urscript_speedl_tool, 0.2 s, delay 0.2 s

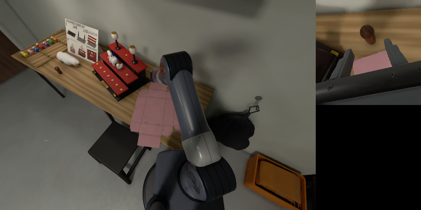R 19 696 725, 13 66 74, 98 3 -19, 60. Base. Head 6 57. Camera 825, 0 84 54, 100 0 0

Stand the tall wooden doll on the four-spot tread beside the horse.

speedl(in_tool([-0.004, -0.003, 0.062, 0.00, 0.00, 0.00]), a=5)
rq_move(115)
set_base([0.000, 0.000, 0.00])
set_head([0.00, 0.00])
